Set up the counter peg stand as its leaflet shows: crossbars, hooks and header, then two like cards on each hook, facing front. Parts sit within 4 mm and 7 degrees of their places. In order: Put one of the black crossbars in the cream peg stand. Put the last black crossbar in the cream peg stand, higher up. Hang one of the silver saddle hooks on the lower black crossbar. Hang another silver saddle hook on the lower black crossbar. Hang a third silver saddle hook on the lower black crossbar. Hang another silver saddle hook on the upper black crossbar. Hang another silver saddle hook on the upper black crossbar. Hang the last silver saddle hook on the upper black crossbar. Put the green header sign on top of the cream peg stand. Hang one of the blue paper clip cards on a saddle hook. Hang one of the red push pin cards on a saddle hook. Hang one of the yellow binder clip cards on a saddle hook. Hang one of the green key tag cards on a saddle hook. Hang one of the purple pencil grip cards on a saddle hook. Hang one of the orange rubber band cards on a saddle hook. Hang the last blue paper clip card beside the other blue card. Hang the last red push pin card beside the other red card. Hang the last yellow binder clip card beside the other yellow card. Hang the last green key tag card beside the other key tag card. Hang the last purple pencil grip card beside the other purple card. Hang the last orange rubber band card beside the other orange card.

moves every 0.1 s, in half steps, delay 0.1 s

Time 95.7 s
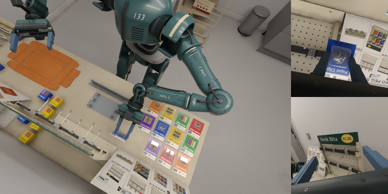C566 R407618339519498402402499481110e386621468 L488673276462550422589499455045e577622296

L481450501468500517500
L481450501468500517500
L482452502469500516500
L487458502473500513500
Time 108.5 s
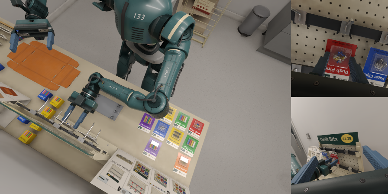C566 R407618339519498402402499481110e386621468 L436660281456515412589500455048e523629294

hold
L500500500500500500512
hold
hold
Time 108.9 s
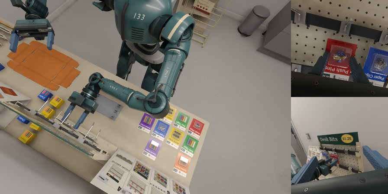C566 R407618339519498402402499481110e386621468 L436660281456515412589500455055e523629294

hold
L501500504
L510500522e494496502
L523500545e496496501
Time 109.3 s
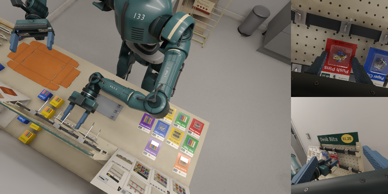C566 R407618339519498402402499481110e386621468 L437660282456515412589500455060e523629294

L540504567503500498500e500504500
L556514573509500496500e507514500
L570530552521500491500e533514492
L579544524529498486500
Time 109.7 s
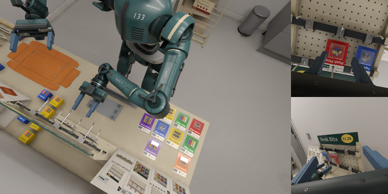C566 R407618339519498402402499481110e386621468 L447662296456521413589500455060e523630294

L579550503533498485500
L575550491533498485500
L573550487533498485500e587494490
L573550487533500485500e589488496
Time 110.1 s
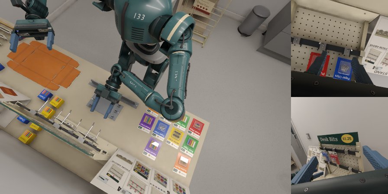C566 R407618339519498402402499481110e386621468 L464673296460546421590500455060e539632292

L574548489534500482500
L577546492534500482500
L577546497533498485500
L579544503533498485500
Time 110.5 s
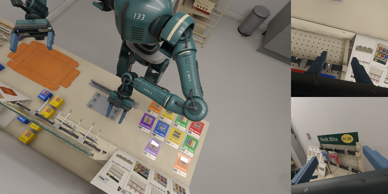C566 R407618339519498402402499481110e386621468 L480683294468569435590500456060e558630292

L582542508535500484500
L585542513535500484503
L588540516533500485500
L589538522532500483500
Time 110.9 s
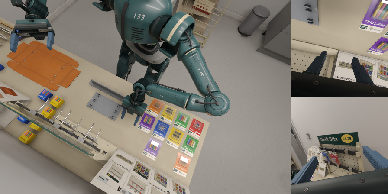C566 R407618339519498402402499481110e386621468 L501694297478588458590501456063e583627299

L592536530534498482500
L597534537535498484500
L598532543533500485500
L599530544532500483503
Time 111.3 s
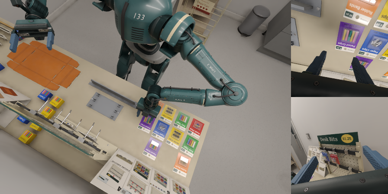C566 R407618339519498402402499481110e386621468 L519700303489597479590501457063e595624306

L600530546532500483500
L600530546533498485500
L602528548533498485500
L596526547532500483500e533488543
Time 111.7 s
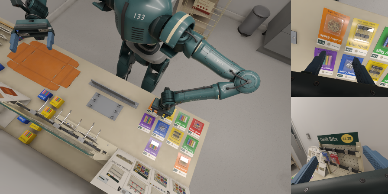C566 R407618339519498402402499481110e386621468 L541707313500600503591501458066e607620319

L580522538526500485500e524494532
L558514526519500489500e516496521
L533506514511500495500
hold
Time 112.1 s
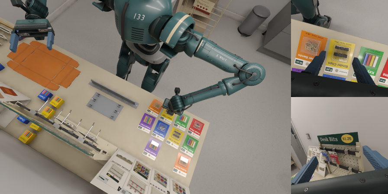C566 R407618339519498402402499481110e386621468 L557711320509597521591501458066e613618327

hold
hold
L498522497499500498500
L498544494498500497492
